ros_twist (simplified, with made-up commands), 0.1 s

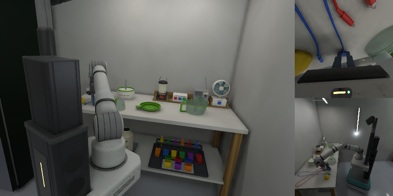R 388 500 19, -33 -42 -85, 49 -84 23, 16. Base. Camera -384 -485 452, 79 53 -30, 57 -82 6

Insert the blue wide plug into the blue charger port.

twist: {linear: {x: 0.006, y: -0.008, z: -0.013}, angular: {x: 0.44, y: 0.22, z: 0.03}}
gripper: {position: 0.014}
cmd_vel: {linear: {x: 0.000, y: 0.000}, angular: {z: 0.00}}
